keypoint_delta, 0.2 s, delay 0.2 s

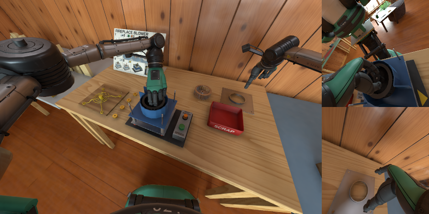R 470 344 476, 1 100 -1, 69 0 73, 96, tips 15 -12 123, 23 102 125, 6 107 125, -10 40 66, -21 39 60. L -36 342 341, 0 100 2, -3 -2 100, 21, tips 15 -29 125, 24 -65 126, 6 -64 126, -10 -40 66, -21 -39 59. Base. Head 4 41. Camera 482, -1 75 66, 100 1 0

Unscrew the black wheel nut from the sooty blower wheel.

R500501500502499503496499497i501503499m500500500r500500500l500500500 L499500500483501474516500528t502480494i499512497m500511496r500500497l501500497 B500500500
